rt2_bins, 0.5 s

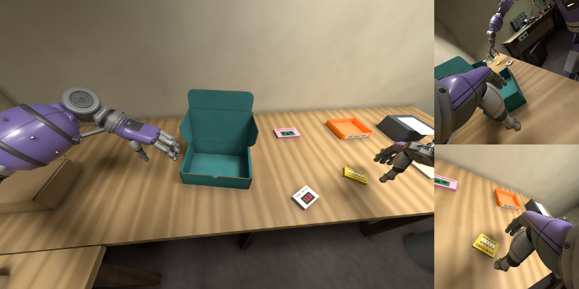R 429 -531 86, 0 0 -100, 86 -52 0, 71, tips 15 4 125, 21 90 126, 4 90 126, -12 90 122. L 448 178 122, -3 -24 -97, 10 96 -25, 90, tips 15 6 124, 21 -99 125, 4 -99 125, -12 -100 121. Base. Head 0 46. Camera 163 0 476, 69 0 -72, 0 -100 0

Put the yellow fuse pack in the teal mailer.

0 144 145 81 128 128 126 67 128 128 128 128 128 128 128 128 128 128 129 128 128 128 128 128 128 128 16 128 128 128 128 128 128 128 128 128 128 128 128 128 128 128 128 128
